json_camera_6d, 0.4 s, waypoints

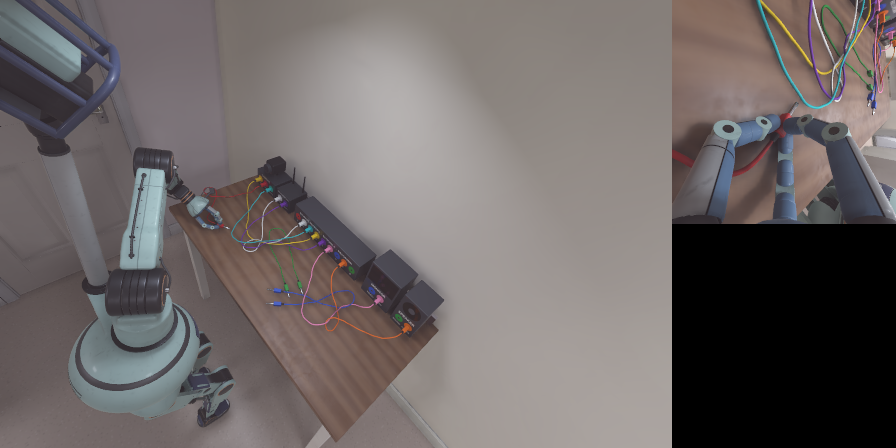R -519 -3 1357, 62 66 43, 15 44 -89, 8, tips 0 -13 145, 6 4 142, -11 9 146. Base. Camera 1889, 18 -67 -72
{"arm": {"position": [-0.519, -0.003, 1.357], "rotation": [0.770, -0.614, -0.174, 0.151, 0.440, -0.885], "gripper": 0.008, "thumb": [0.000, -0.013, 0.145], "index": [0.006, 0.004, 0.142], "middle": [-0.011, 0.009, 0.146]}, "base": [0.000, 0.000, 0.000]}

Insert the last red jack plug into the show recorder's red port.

{"arm": {"position": [-0.519, -0.008, 1.351], "rotation": [0.767, -0.618, -0.170, 0.159, 0.440, -0.884], "gripper": 0.003, "thumb": [0.000, 0.004, 0.135], "index": [-0.009, -0.005, 0.131], "middle": [0.010, -0.008, 0.128]}, "base": [0.000, 0.000, 0.000]}
